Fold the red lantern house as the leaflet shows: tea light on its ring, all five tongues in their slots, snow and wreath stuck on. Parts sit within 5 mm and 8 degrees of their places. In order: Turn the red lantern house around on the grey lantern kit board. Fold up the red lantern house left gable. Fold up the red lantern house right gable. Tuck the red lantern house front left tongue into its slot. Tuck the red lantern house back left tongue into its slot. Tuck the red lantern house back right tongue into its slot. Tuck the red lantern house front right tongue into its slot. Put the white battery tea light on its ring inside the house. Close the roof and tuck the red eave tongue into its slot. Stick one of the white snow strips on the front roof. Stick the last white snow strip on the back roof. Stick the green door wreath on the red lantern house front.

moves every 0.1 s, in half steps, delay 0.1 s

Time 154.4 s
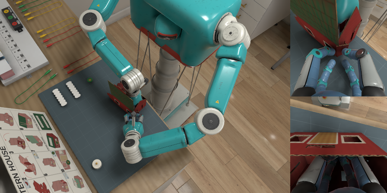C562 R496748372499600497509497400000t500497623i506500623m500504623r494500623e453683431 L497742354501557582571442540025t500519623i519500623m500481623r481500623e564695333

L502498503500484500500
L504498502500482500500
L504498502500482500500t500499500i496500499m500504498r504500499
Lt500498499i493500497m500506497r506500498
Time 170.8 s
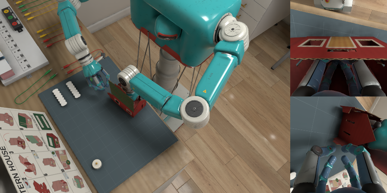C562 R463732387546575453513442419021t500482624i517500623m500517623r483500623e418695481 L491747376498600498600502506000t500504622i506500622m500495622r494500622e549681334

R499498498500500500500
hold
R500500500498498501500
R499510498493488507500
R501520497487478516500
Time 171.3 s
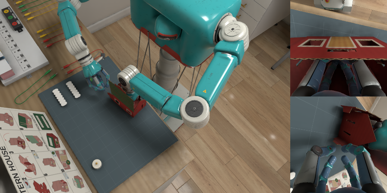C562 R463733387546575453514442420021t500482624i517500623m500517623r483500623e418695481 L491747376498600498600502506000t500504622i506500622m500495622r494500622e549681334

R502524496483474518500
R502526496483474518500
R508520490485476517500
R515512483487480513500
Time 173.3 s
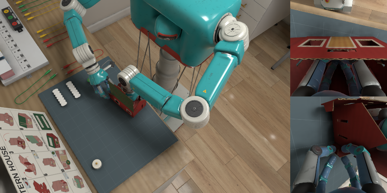C562 R469740381545576453490451413021t500483623i517500623m500517623r483500623e423701475 L491747376498600498600502506000t500504622i506500622m500495622r494500622e549681334

hold
R501498497501502497500t500501500i499500500m500499500r501500500
R499496498506512491500t500506497i493500497m500493497r507500497
R500496500511520488500t500507497i491500496m500491496r509500496
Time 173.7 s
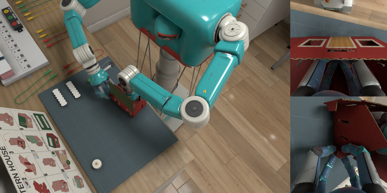C562 R469740381545576453493450414021t500483624i517500623m500517623r483500623e423701475 L491747376498600498600502506000t500504622i506500622m500495622r494500622e549681334

R500498500506510494500t500507497
R502500499497496502500i494500498m500495498r505500498
R502500499496494505500t500504498i494500497m500496498r505500498
Rt500504498i493500497m500495498r506500497
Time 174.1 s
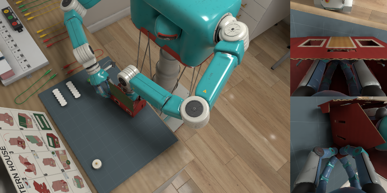C562 R470739381546575452487453413006t500489621i511500621m500509620r490500620e423702475 L491747376498600498600502506000t500504622i506500622m500495622r494500622e549681334

R500498500t500505498i492500496m500494497r507500497
Rt500505498i491500496m500493497r508500496
Rt500506498i490500495m500492496r509500496
Rt500506497i489500495m500491495r510500495
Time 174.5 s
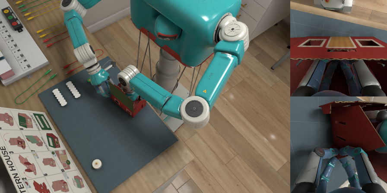C562 R470739381545576453487453413003t500491621i510500620m500507619r492500620e423702475 L491747376498600498600502506000t500504622i506500622m500495622r494500622e549681334

Rt500507496i488500493m500490494r511500494
Ri487500493m500489493r511500493
Ri488500493
Rt500506497i489500494m500490494r510500494
Rt500505497i490500494m500491494r509500494
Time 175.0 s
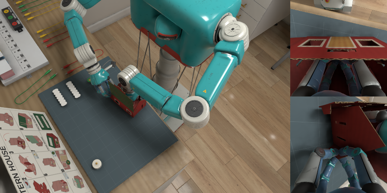C562 R470739381545576453487453413002t500491621i509500621m500507619r493500620e423702475 L491747376498600498600502506000t500504622i506500622m500495622r494500622e549681334

Rt500504498i491500495m500492495r508500496
Ri492500496r507500496
Rt500503498m500493496r506500496
Ri493500496
Ri494500496m500494496
Rt500502499i495500498m500495497r504500498
Rt500501500i498500499m500498499r502500499
Rt500499500i501500500m500501500r499500500
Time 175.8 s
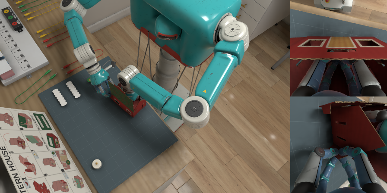C562 R470739381545576453487453413003t500491621i510500621m500507619r492500620e423702475 L491747376498600498600502506000t500504622i506500622m500495622r494500622e549681334

Rt500498500i502500500m500502500r498500500
Rt500497500i503500500m500503500r497500500
Rt500496500i504500500m500504500r496500500
Rt500496500i504500500
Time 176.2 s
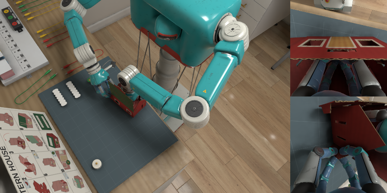C562 R470739381545576452487453413009t500487621i512500621m500510620r489500620e423702475 L491747376498600498600502506000t500504622i506500622m500495622r494500622e549681334

Rm500502500
Ri501500500
hold
R498498501
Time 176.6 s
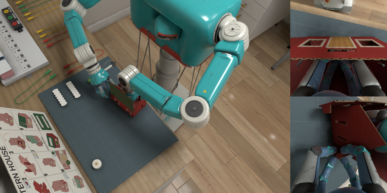C562 R470739381545576452487453413014t500485621i515500621m500512620r487500620e423702475 L491747376498600498600502506000t500504622i506500622m500495622r494500622e549681334

R497492502t500501500
R496486505
R491476508
R484470515498496501500
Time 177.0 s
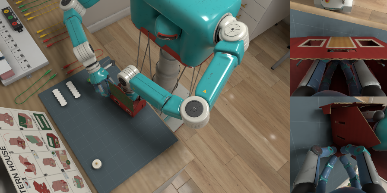C562 R469737382545576452487453413013t500486621i515500621m500512620r487500620e422700476 L491747376498600498600502506000t500504622i506500622m500495622r494500622e549681334

R469468530491482511500t500498501i502500501m500503502r498500501e476472533
R461472538482470519500t500497502i503500502m500505503r496500502
R470484527486476514500t500496502i503500502m500506503r495500503
Rt500497501i503500501r496500502
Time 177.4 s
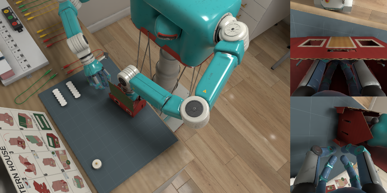C562 R462731389545575452505444417019t500483623i517500622m500516622r484500622e418696483 L491747377498600498600502506000t500504622i506500622m500495622r494500622e549681334

Rm500503501
hold
Rr499500500 L501520502
L497520507
L491522511
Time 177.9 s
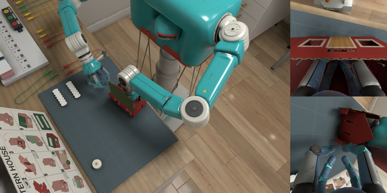C562 R462731389545575452506444417024t500481623i519500623m500518623r482500623e418696483 L491747377498600498600502506000t500504622i506500622m500495622r494500622e549681334

L487522516
L484522520
L489522517
hold
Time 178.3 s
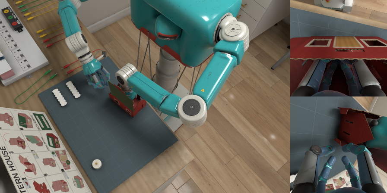C562 R462731388545575452506444417024t500481623i519500623m500518623r481500623e418696483 L489747378498600497600502506000t500504622i506500622m500495622r494500622e546681336

hold
hold
R496500498507510493500t500496500i504500500m500504500r496500500
R497502495518522483500
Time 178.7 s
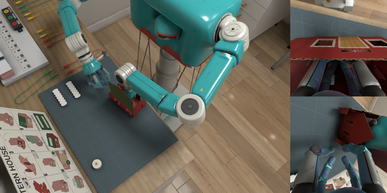C562 R462732388545575453505445417024t500481623i519500623m500519623r481500623e418696483 L488747379498600498600502506000t500504622i506500622m500495622r494500622e545681336

R496504493527534475500
R494504492532540472500
R494504492533544471500
R494506492532544469500
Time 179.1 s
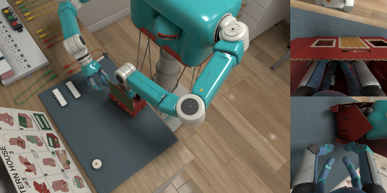C562 R462733387547576456479461410031t500477623i522500623m500522623r477500623e419696481 L488747379498600498600502506000t500504622i506500622m500495622r494500622e545682336

R494506492532544469500 L502520503
R493506493534544468500
R493506493534544468500
R494506492534544468500 L502520503
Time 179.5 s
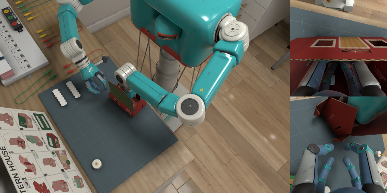C562 R461734386550576459444492417031t500477623i523500623m500522623r477500623e420697479 L488747379498600498600502506000t500504622i506500622m500495622r494500622e545682336

R494506492535544470500
R494506492533544471500
R493506490532544469500 L502522503
R497510488532540469500
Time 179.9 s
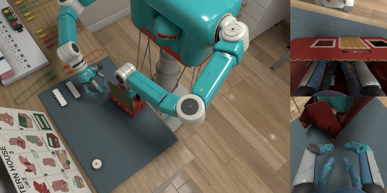C562 R459736384554574461423526442031t500477623i523500623m500522623r477500623e421698477 L488748379498600498600502506000t500504622i506500622m500496622r494500622e545682336

R503520476524528475500
R513528465511514481500
R518526469502500484500
R518518481497494488500
